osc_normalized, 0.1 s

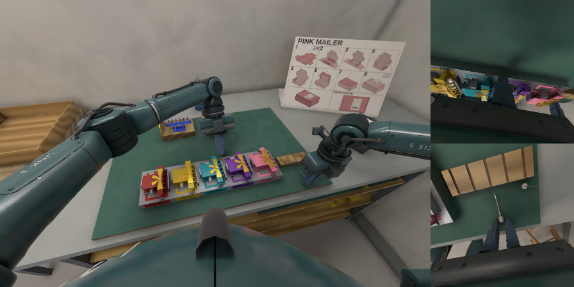R 386 -304 861, 0 0 -100, 22 -97 0, 14. L 483 -20 891, -46 -17 -87, 23 -97 6, 0. Base. Head 0 46. Camera 110 0 1311, 70 0 -72, 0 -100 0

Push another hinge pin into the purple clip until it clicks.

[0.010, 0.000, -0.006, 0.000, 0.000, 0.000, 0.75, 0.000, 0.000, 0.000, 0.000, 0.000, 0.000, 1.00, 0.000, 0.000, 0.000, 0.000, 0.000]
